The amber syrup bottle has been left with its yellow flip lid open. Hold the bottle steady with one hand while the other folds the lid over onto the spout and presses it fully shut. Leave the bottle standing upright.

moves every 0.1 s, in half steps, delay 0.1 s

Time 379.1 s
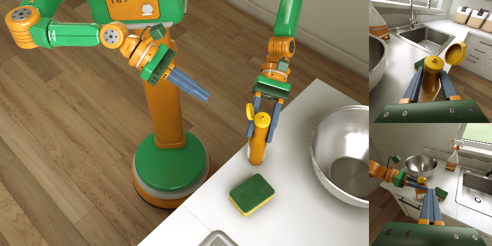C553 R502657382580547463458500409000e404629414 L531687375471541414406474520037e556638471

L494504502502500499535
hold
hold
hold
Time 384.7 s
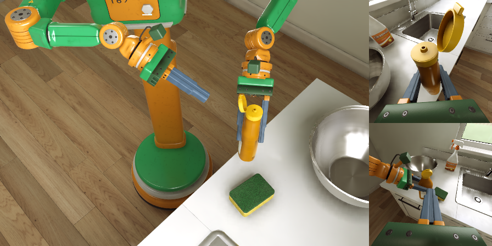C553 R502657382580547463458500409000e404629414 L525686372487559420401500516039e555635463

hold
hold
hold
hold
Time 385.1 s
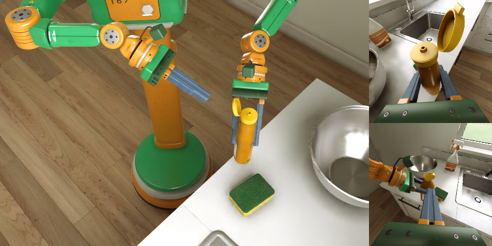C553 R502657382580547463458500409000e404629414 L522687371487560421401500517039e555634460

hold
L497498502
hold
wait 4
R508506497
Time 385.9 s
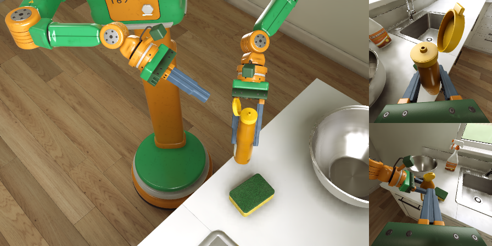C553 R502657382580547463458500409000e404629414 L522687371487560421401500517039e555634460

R520510490
R533510484
R544506481
R545492486
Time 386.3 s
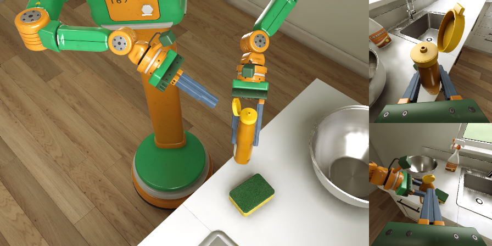C553 R508659379580547463458500409000e409630414 L522687371487560421401500516039e555634460

R541480491
R538478496
R538482496
R538490496
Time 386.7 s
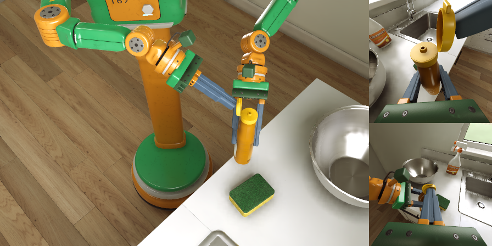C553 R518656376580547463458500409000e419629414 L523687371487560421401500517039e555634460

R536496495
R526502498
R516506501
R507508502
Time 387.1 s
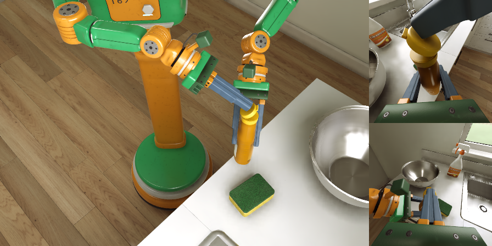C553 R525656374580547463458500409000e429629417 L523687371487560421401500516039e555634460

R501508504
R496508505
R496508505
R496506505
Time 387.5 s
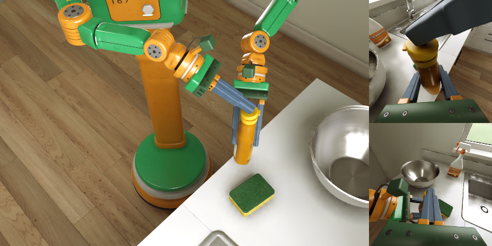C553 R526658374580547463458500409000e431631418 L523687371487560421401500517039e555634460

R496504505
R495502506
R493498510
hold
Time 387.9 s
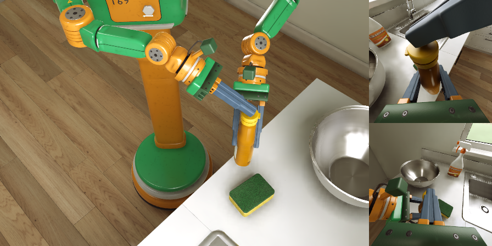C553 R527660373580547463458500409000e431631418 L523688370487560421401500517039e555634460

hold
hold
hold
hold
hold
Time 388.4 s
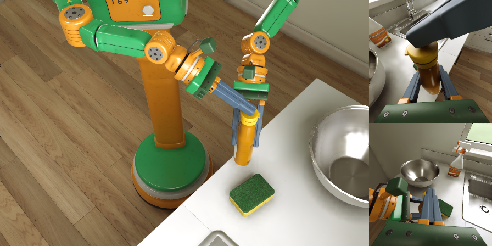C553 R527659374580547463458500409000e431631418 L523687370487560421401500517039e555634460

R489480511
R481462515
R466446521 L500492507500496500500
R449438529500500500540 L507490510500490500500
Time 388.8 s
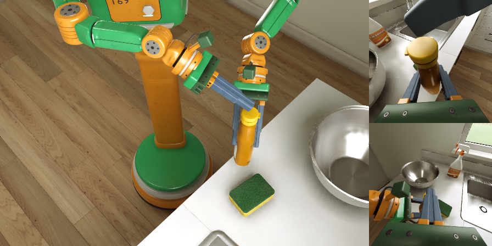C553 R525654374580547463458500409000e429629417 L523687370487560421401500516039e555634460

R437440536500500500540 L517488515499480498500
R432448540500500500540 L523486517497470500500
R440462536500500500540e443470501 L529486518498464501500
R452472529500500500540 L535486519498462501500
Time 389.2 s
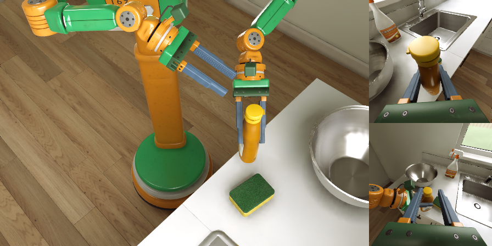C553 R512642380580547463458500409050e416621415 L527687372500560420400500500039e555634461

R466482521 L536482520498462501500
R479490516 L534482522497464500500
R489494511e499502498 L534486522497462500500e496500478
Re502502499 L533492520498462501500
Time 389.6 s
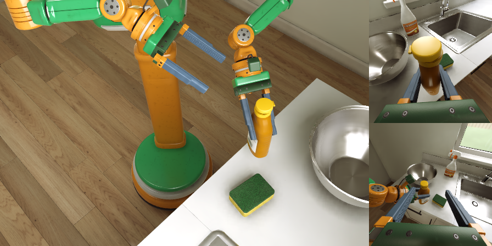C553 R506639383580547463458500409080e408617416 L535685375522559422404501473038e555633458

L529502521498462501500
L523510520498464501500
L515518519500464500500
L508520514500464500500
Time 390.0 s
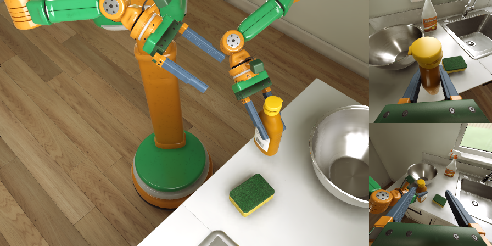C553 R506639383580547463458500409080e408617416 L541687378542559431414500448038e553633452

L504524512498462501500
L501524512498462501500
L500526513500466500500
L499524511500470500500
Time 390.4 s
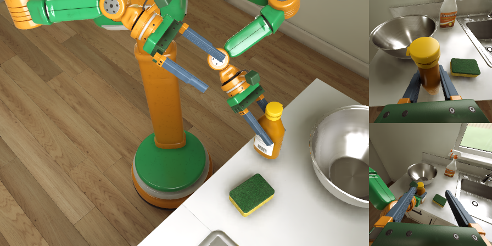C553 R506639383580547463458500409080e408617416 L543694379559559445432500427038e547635439

R498500507 L497516510500482500500e474506470
L495506506
L495502506
R496498505
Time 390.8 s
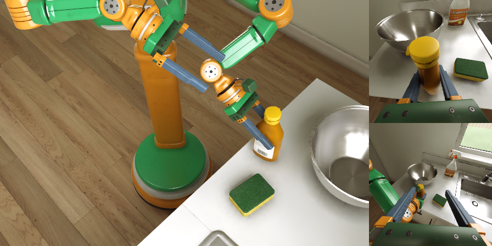C553 R506639383580547463458500409080e408617416 L544697379565559452440500420038e542636433

L496500505
hold
hold
hold
hold
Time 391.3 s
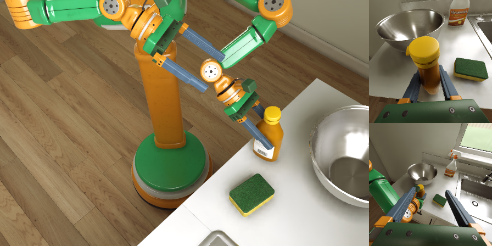C553 R506639383580547463458500409080e408617416 L544698380565559451440500420038e542637432

hold
L495494504500500500500
hold
hold
L496496505
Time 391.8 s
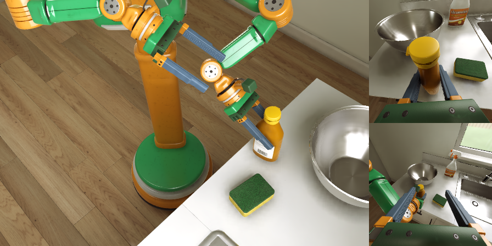C553 R506639383580547463458500409080e408617416 L544697379565559452440500420038e542637432

hold
L495494504
hold
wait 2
L496498505500500500540
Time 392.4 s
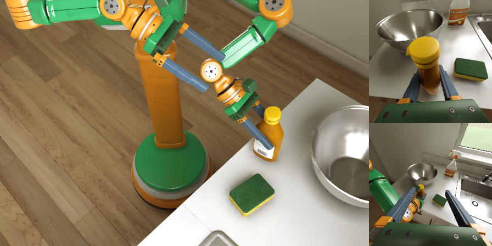C553 R506639383580547463458500409080e408617416 L544697379565559452440500420038e542636433

L496500505500500500540
L496504505500500500534
L500506503
hold
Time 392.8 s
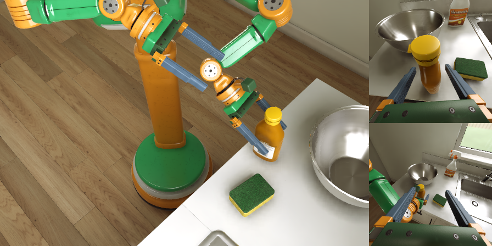C553 R506639384580547463458500409080e408617416 L543698380565559452440500420080e542637432

hold
hold
hold
hold
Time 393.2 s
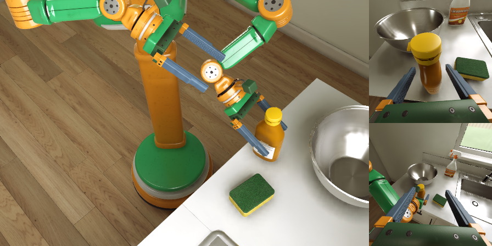C553 R506639383580547463458500409080e408617416 L544698380564559452440500420080e542637433

L487492510
L475484520
L459474532
L445464543
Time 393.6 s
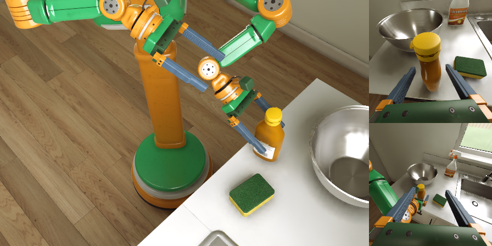C553 R506639384580547463458500409080e408617416 L541697381564559452440500420080e542637432

L437462546e471480469
Re504502499 L435460547e462472464
L437460546500500500500e451466462
L439464545e438448459
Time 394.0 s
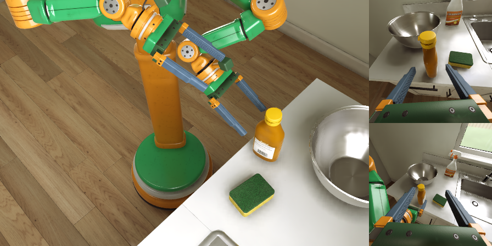C553 R506639384580547463458500409080e408617416 L529689390564559451439500420080e537633427

L448468537e436446466
L459474532e442456477
L471482525e465472487
L482488516e480484493
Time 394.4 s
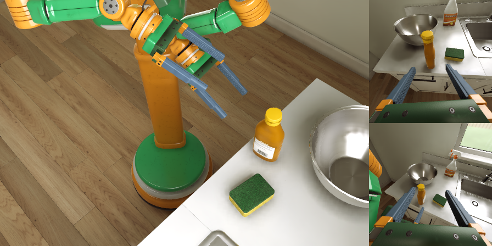C553 R506639384580547463458500409080e409617416 L519682398564559451439500420080e524624420

L492494509e490492497
hold
hold
hold
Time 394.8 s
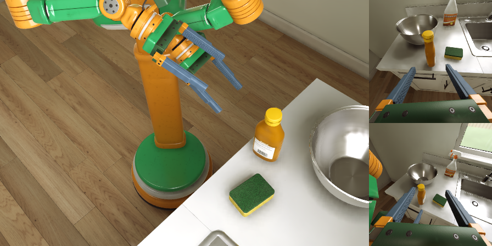C553 R506639384580547463458500409080e409617416 L517680400564559452440500420080e522621419

hold
hold
L497500502
hold
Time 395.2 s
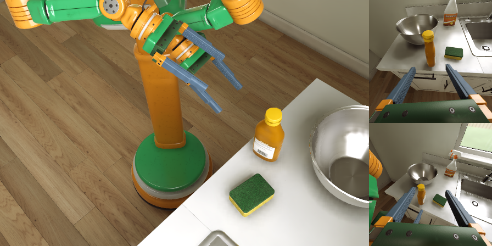C553 R506639384580547463458500409080e409617416 L517681400565559452440500420080e521621419

L497500502
hold
hold
hold
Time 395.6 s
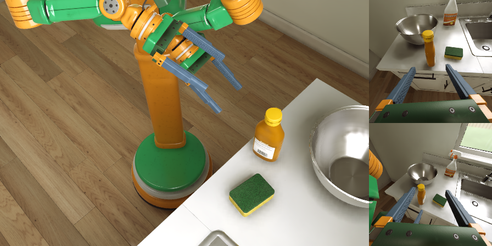C553 R506639384580547463458500409080e409617416 L516681400565559452440500420080e521621419

hold
hold
hold
hold
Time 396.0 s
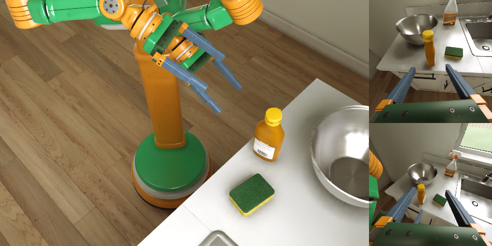C553 R506639384580547463458500409080e409617416 L516681400565559452440500420080e521621419

hold
hold
hold
hold
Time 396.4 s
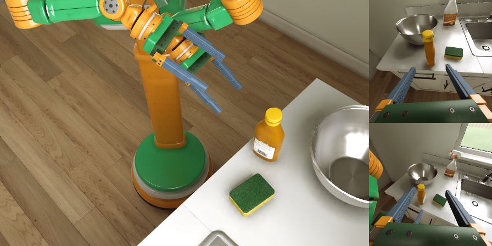C553 R506639384580547463458500409080e409617416 L516681400565559452440500420080e521621419

hold
hold
hold
hold
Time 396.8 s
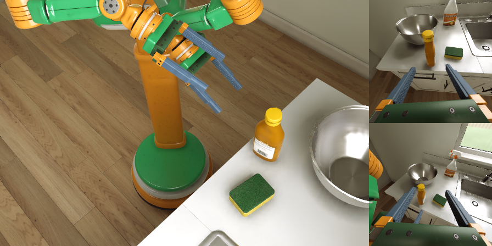C553 R506639384580547463458500409080e409617416 L516681400565559452440500420080e521621419

hold
hold
hold
hold
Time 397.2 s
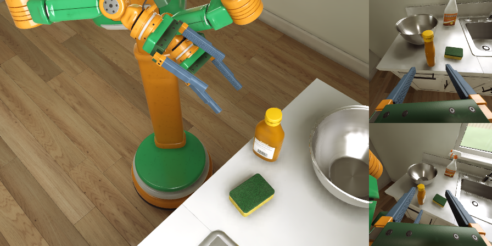C553 R506639384580547463458500409080e409617416 L516681400565559452440500420080e521621419

done
